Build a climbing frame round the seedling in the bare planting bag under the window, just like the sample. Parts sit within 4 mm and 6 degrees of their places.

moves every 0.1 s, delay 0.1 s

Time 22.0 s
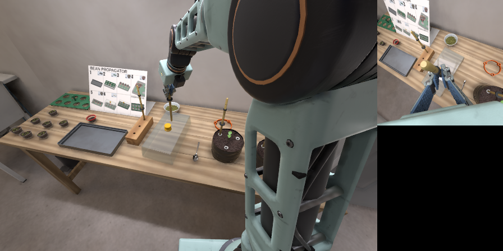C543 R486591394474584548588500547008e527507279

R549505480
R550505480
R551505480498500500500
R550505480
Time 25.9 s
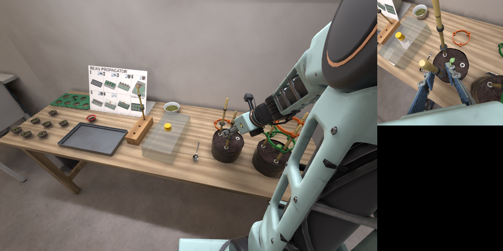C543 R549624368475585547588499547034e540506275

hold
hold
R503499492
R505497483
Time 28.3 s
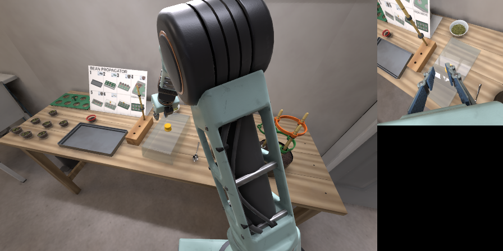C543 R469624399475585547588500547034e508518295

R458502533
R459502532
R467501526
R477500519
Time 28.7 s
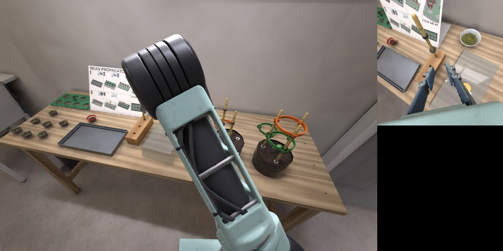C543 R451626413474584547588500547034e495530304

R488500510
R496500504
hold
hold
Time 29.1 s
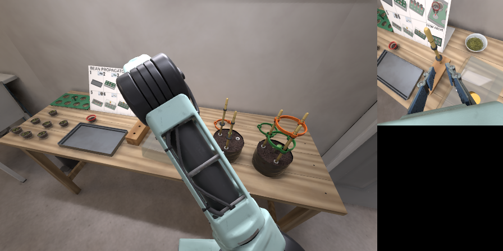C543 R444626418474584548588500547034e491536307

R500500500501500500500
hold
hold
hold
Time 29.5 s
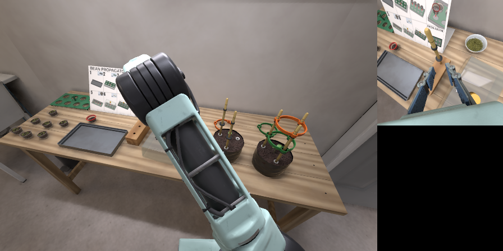C543 R444626418474583549588500547034e491536307

R498502505
R494505511
R490509518
R488510522
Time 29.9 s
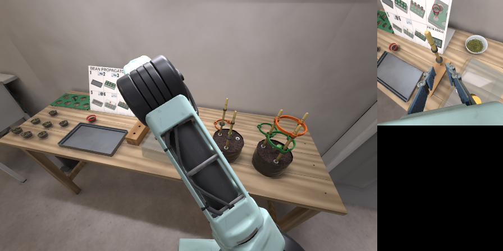C543 R443627420474584549588500547034e490538309

R488510522
R489509520500500500500
R493506513
R496503507
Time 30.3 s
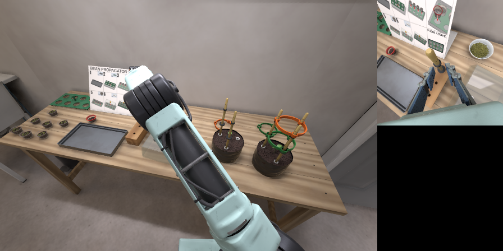C543 R438631429475584548588500547034e488550317

R498500502
hold
R500500500500499500466
hold
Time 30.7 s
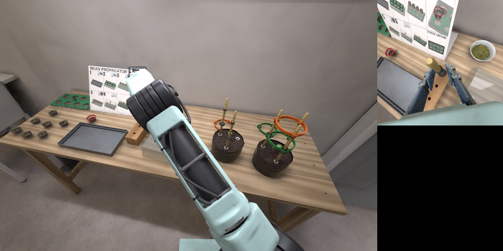C543 R437632431475584548588500547034e487552318

R500500500500500500500
hold
hold
hold
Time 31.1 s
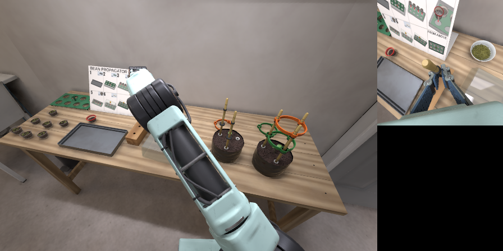C543 R437632431474584548588500547009e487552318

R500499500
R500493500
R500484500
R501471500
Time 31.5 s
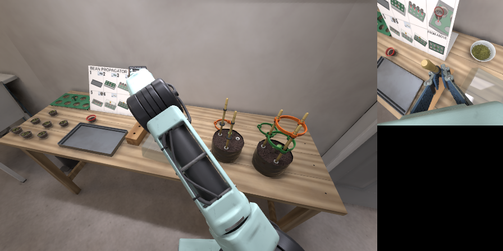C543 R437631431474584548588500547008e488552318

R501461500
R501456500
R500456500
R500468500
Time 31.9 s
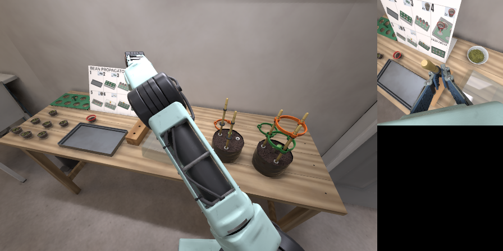C543 R437615431474584548588500547008e490548317

R500480501
R500491501
hold
hold
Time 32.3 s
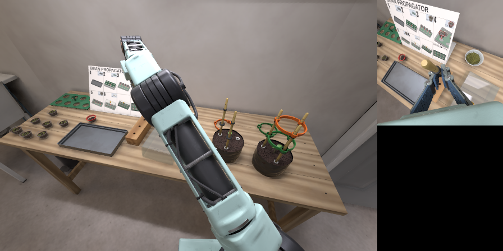C543 R437605431474584548588500547008e491547317

R499500500
R500499499
R507495497500501500500
R517489494500502500500
R530481489500504500500e507473481
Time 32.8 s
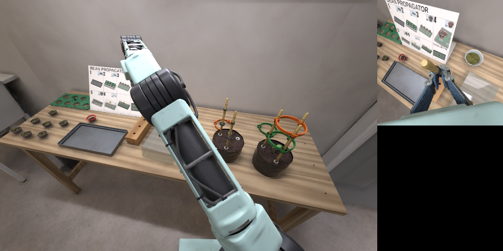C543 R438604430475584548588500547008e492545316

R541476485499505500500e512467476
R548474484499505500500e517466476
R551477485499505499500
R552481486499505499500
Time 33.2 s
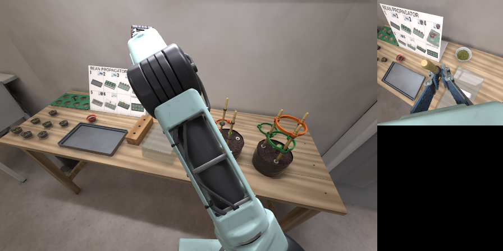C543 R454595425477584550591500541008e497531306

R552484487499504499500
R554487488499504499500
R554491489499503499500
R556494489499503499500
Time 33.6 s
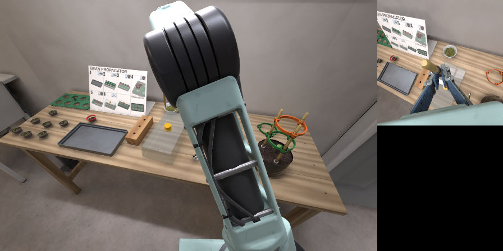C543 R477588419480584551593500536008e507520298

R556496490
R555499492499502500500
R554502493
R555504491500502499500e517493493
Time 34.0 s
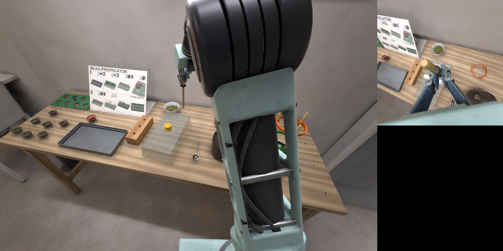C543 R501586415482584551595500533008e518514292

R556504489500502499500e516493492
R555505487499502500500e517493492
R555505486499503500500e518494492
R553506482500503500500e516494490
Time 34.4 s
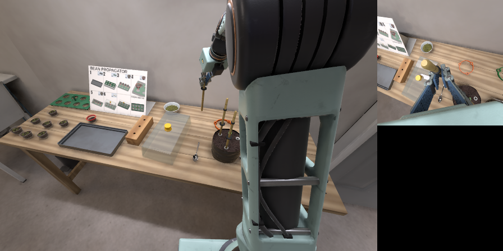C543 R525588410484584552595500530008e526511289

R550506478500504499500e515494487
R548507473499505499500
R547509469499505499500
R541513465499505500500
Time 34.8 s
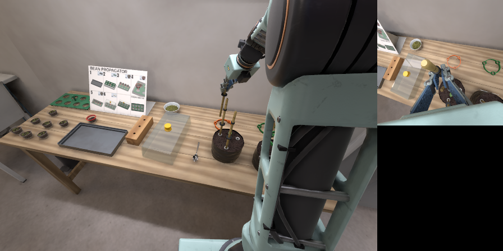C543 R547590401487584552597500524008e533508283

R536517464499506500500
R530523469499506499500
R523527476499505499500
R512525487
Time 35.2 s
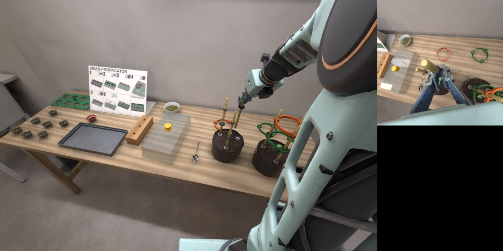C542 R563598387492584553599499517008e538505274

R505519495
R502510499
hold
hold
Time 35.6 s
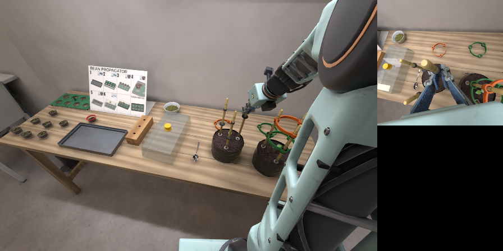C543 R566606383493585552599499514008e539506275

hold
hold
R500505500
R500511500501500500500
R500516500
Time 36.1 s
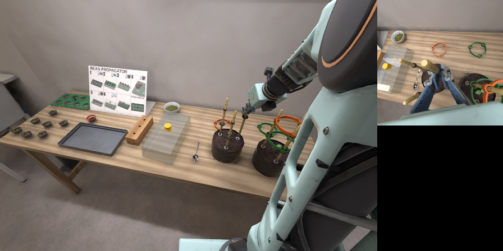C543 R567606383493585552599499515008e539506276

R500519500
R500525500
R501528500
R500526500
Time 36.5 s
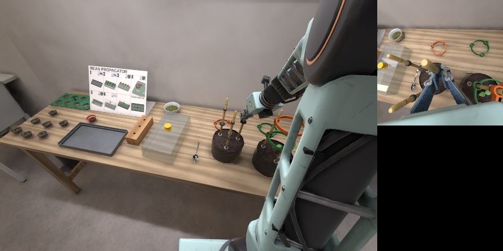C543 R567615383493584553599499514008e538507280

R500520500
R500511500500500500500
R500505500
hold
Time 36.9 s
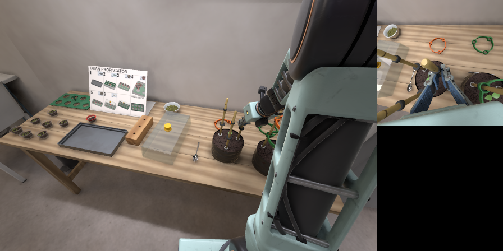C543 R567624383493584553599499514008e539509286

hold
hold
R500500500500500500526
hold
hold
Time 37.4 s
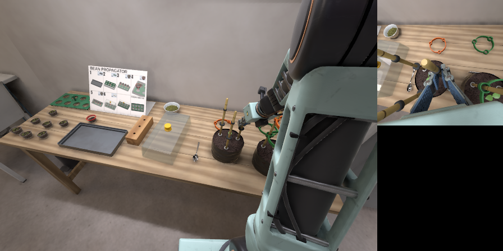C543 R567624383493584553599499514012e539509286

hold
hold
hold
hold
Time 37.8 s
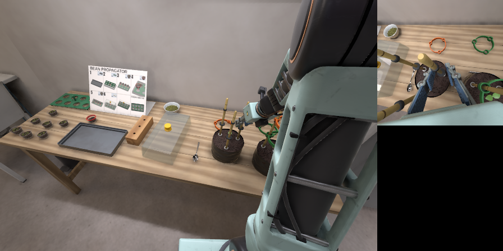C543 R567624383493584553599499514034e539509286

hold
hold
hold
hold
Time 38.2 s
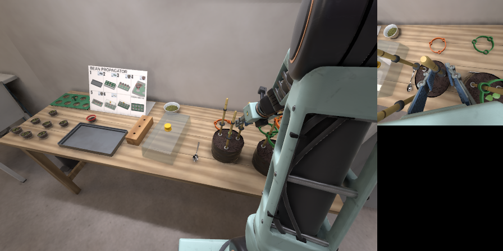C543 R567624383493584553599499514034e539509286

R500492500
R500483500
R500469499
R500458499
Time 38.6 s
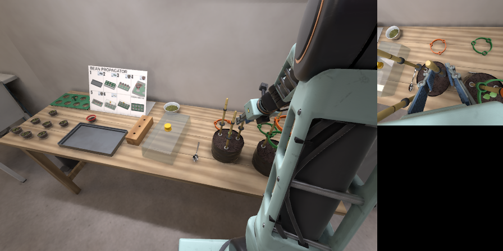C543 R567619383493584553599499514034e539508284

R501452500
R501451500
R500450500
R500454500
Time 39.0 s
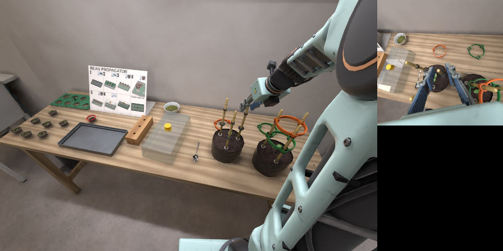C543 R567598383493584553599499514034e540505272

R500465501
R500478501
R499489501
hold
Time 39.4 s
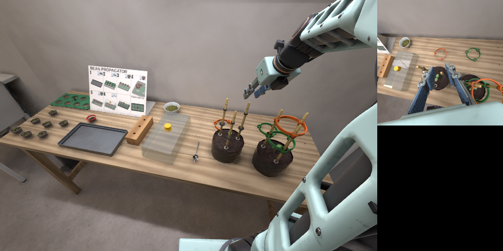C543 R567584383493584553599499514034e541504265

hold
R500501500
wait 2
B500499500
B499496500
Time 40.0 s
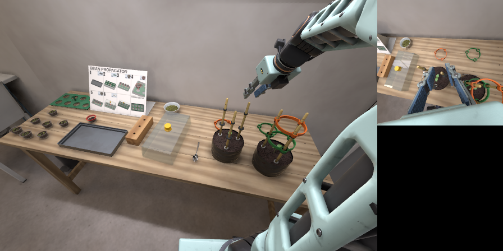C543 R567584383493584553599499515034e541504265

B499491500
B499487500
B498483500
B497478500
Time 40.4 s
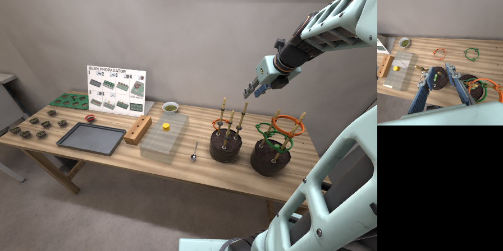C543 R567584383493584553599499514034e542504265

B497474500
B497472500
B497469500
B496466500
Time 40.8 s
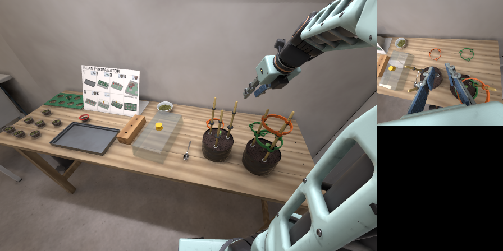C543 R567584383493584553599499515034e541504265

B496464499
B496464499
B496463500
B496462500
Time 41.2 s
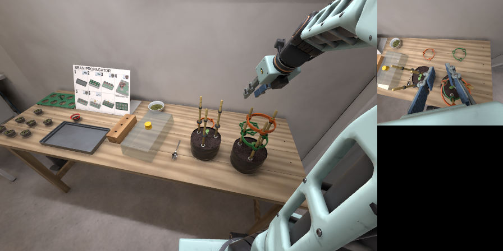C543 R567584383493584553599499515034e541504265

B496463500
B496464500
B496464500
B496466500
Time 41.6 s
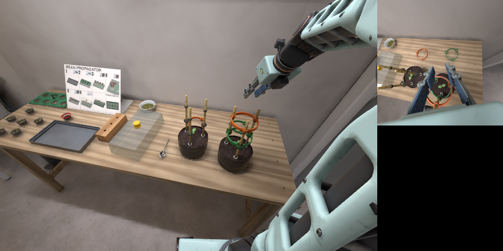C543 R567584383493584553599499515034e542504265

B497469500
B497473500
B497476500
B497479500
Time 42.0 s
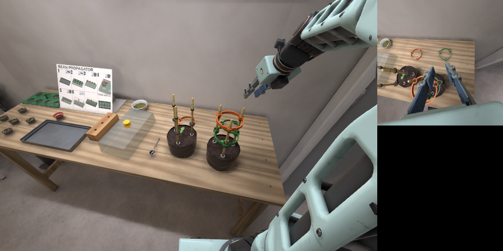C543 R567584383493584553599500515034e541504265

B498483500
B499487500
B499491500
hold
